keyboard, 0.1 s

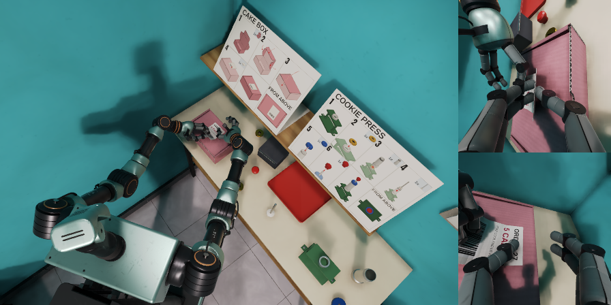R 0 1312 758, -35 53 77, 73 -36 58, 50, tips 0 -34 146, 12 33 147, -12 33 147. L -85 1311 705, 83 56 8, -48 76 -43, 0, tips 0 7 144, 12 -6 146, -12 -6 146. Base. Camera 2238, 2 91 42, 100 -2 0

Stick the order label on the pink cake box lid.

R> x1
